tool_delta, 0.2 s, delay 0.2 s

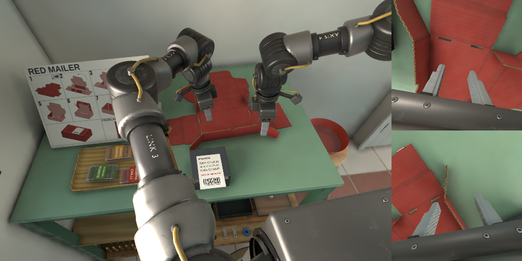R 206 616 510, 8 100 -4, -11 -3 -99, 64. L 17 622 579, 16 99 4, -17 -1 98, 44. Base. Camera 706, -3 78 62, 100 4 0

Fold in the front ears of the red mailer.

R554485507499525525502 L558436483504539469524 B500500500
